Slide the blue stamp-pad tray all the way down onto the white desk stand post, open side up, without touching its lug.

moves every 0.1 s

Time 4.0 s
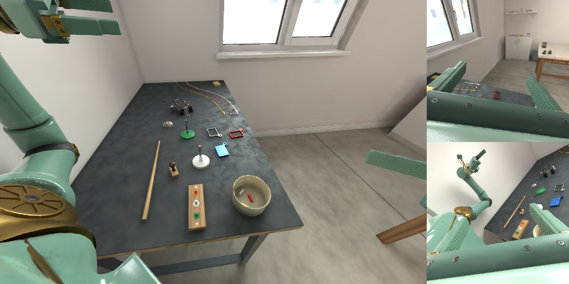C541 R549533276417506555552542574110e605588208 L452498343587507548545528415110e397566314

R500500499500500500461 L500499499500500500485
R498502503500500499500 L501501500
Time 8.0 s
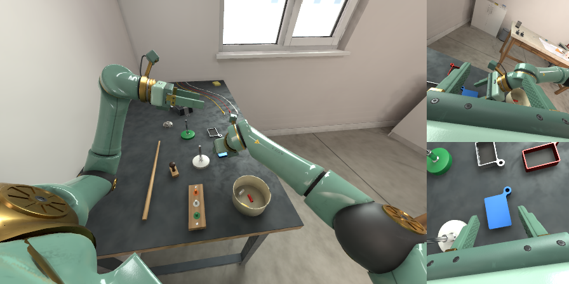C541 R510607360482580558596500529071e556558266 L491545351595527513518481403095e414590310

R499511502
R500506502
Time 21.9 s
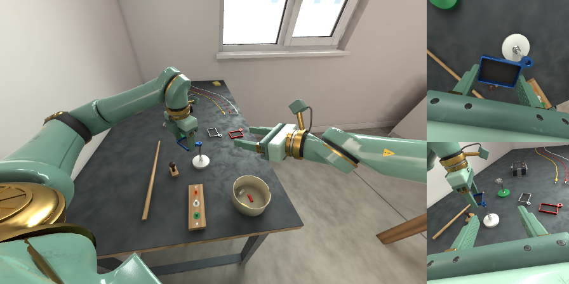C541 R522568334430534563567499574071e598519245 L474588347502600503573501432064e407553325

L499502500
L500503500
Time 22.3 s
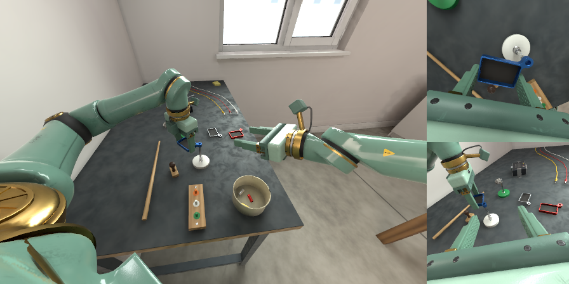C541 R522568334430534563567499574071e598519245 L474589347502600503573500432064e407554325

L499512500
L499514500
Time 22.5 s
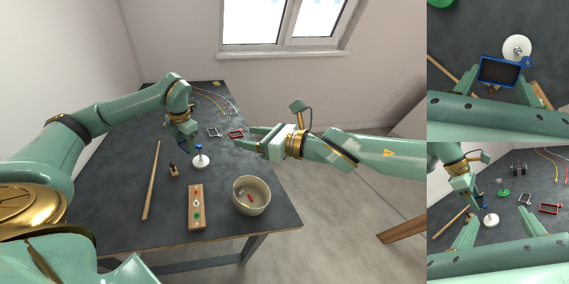C541 R522568334430534563567499574071e598519245 L474592347502600502573500431064e406555325

L499516500
L500515500
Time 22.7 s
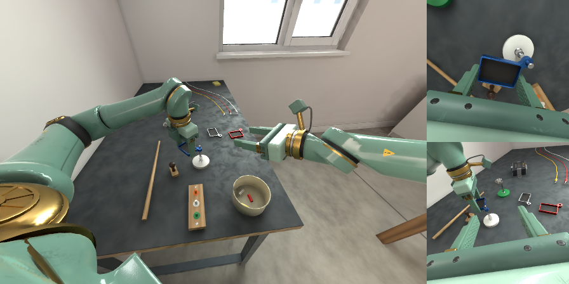C541 R522568334430534563567499574071e598519245 L474594347502600502573500432064e406556324

L500515500
L499515500
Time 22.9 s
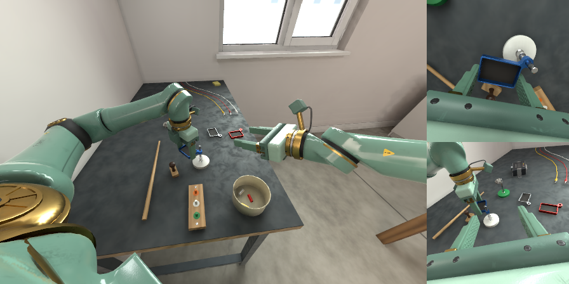C541 R522568334430534563567499574071e598519245 L474598347502600502573500432064e406558324

L499513500
L499510500
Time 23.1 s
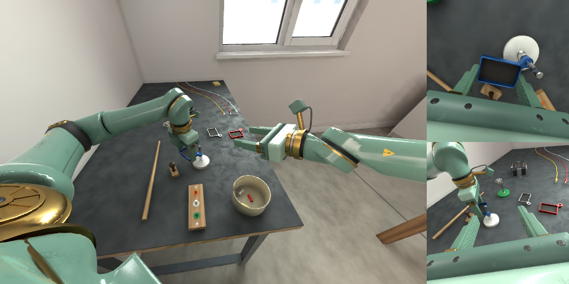C541 R522568334430534563567499574071e598519245 L474601347502600502573500431064e405559323

L499506500
L499503500
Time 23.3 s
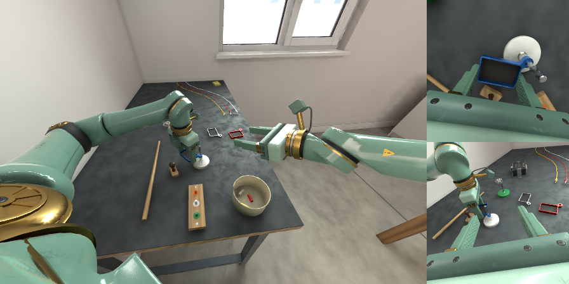C541 R522568334430534563567499574071e598519245 L474603347502600502573500432064e405559323

L499501500
hold
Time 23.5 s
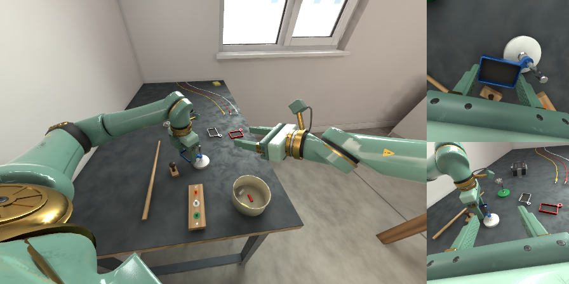C541 R522568334430534563567499574071e598519245 L474603347502600502573500432064e405560323

hold
L499500500500499501519
hold
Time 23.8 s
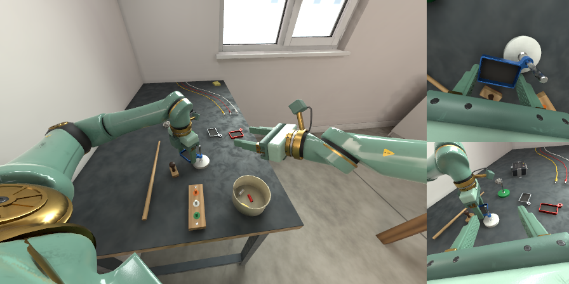C541 R522568334430534563567499574071e598519245 L474603347502600502573500432075e405559323

hold
hold
hold
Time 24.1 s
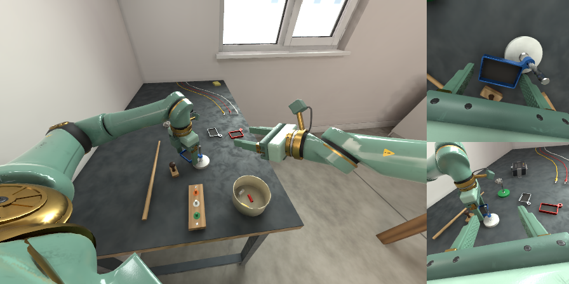C541 R522568334430534563567499574071e598519245 L474603347501600502574501432083e406559323

hold
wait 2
L500495499
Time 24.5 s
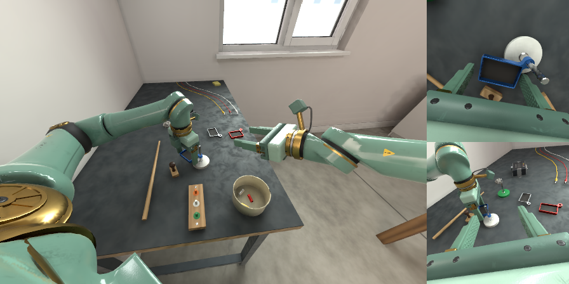C541 R522568334430534563567499574071e598519245 L474603347501600502573501432083e406559323

L500489499
L500480499
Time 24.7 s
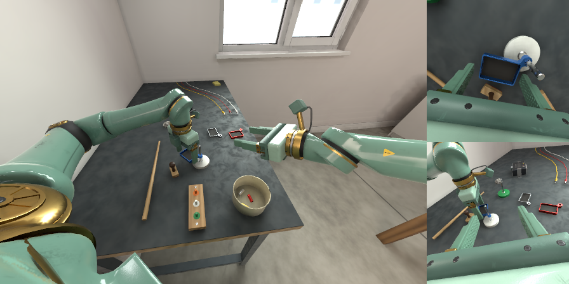C541 R522568334430534563567499574071e598519245 L474600347501600502573501432083e406559323

L500470499
L500464499500500499500
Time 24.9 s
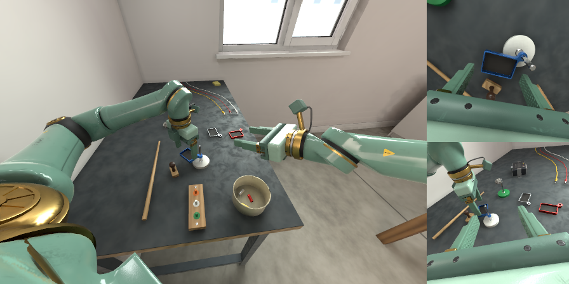C541 R522568334430534563567499574071e598519245 L474594347502600503573501432083e406556324

L500461499
L500466499
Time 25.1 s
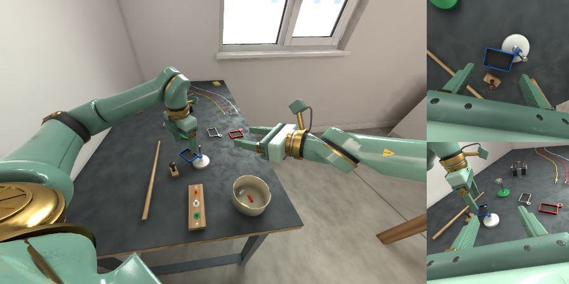C541 R522568334430534563567499574071e598519245 L474586347502600503573500432083e406553325

L500476499e502485504
L500487499e500489502
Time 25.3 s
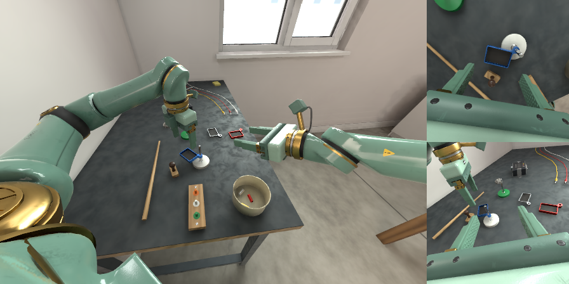C541 R522568334430534563567499574071e598519245 L474581347502600503573500432083e407550326

hold
hold
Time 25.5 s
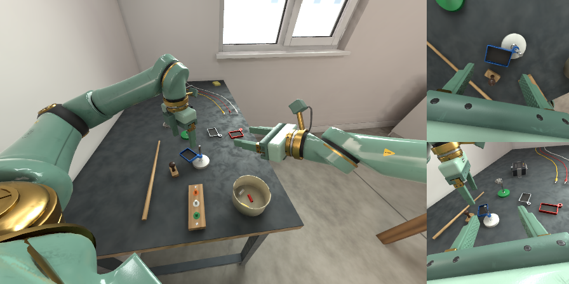C541 R522568334430534563567499574071e598519245 L474581347502600503573500432083e407548326

hold
hold
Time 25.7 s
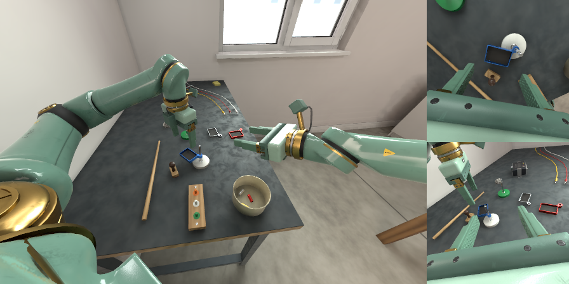C541 R522568334430534563567499574071e598519245 L474581347502600503573500432083e407548326

hold
hold
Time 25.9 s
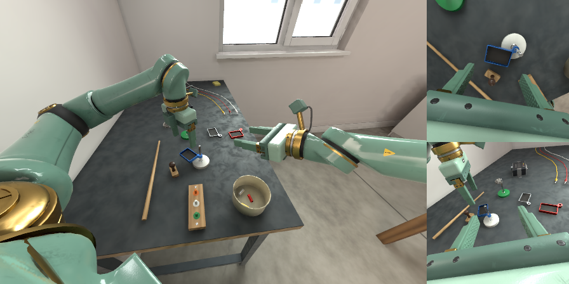C541 R522568334430534563567499574071e598519245 L474581347502600503573500432083e407548326

hold
hold
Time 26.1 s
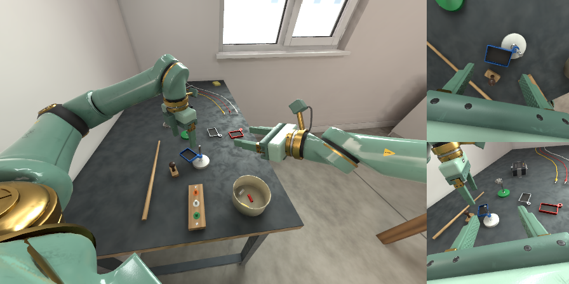C541 R522568334430534563567499574071e598519245 L474581347502600503573500432083e407548326

done
